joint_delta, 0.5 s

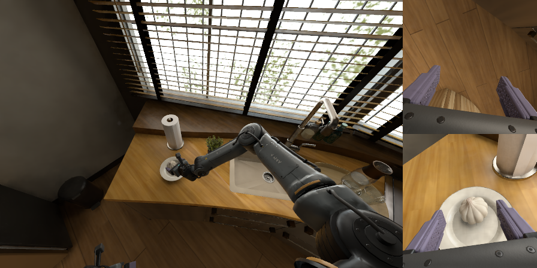R joints 73 35 -125 82 4 -40 -66, 647 -214 1003, 80 5 -60, 6 -100 0, 84. L joints -5 -1 -3 107 17 -100 140, 404 230 982, 3 -7 -100, -44 -90 5, 94. Torso joints 647. Base. Head -43 49. Camera 217 -53 1778, 48 -45 -75, -68 -73 0

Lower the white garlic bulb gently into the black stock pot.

R434419510318514582514497 B500500500
